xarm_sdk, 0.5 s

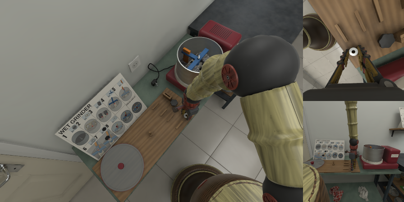R 503 -200 34, 0 0 -100, 95 -32 0, 29. Base. Camera 345 84 951, 36 -18 -91, -63 -77 -10
arm.set_servo_cartesian([503.4, -200.3, 33.7, -179.9, -0.1, 71.6])
arm.set_gripper_position(185)
base.move(0.0, 0.0, 0.0)

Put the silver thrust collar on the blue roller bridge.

arm.set_servo_cartesian([506.1, -204.5, 120.3, -180.1, -0.1, 78.5])
arm.set_gripper_position(129)
base.move(0.1, 0.2, 0.0)
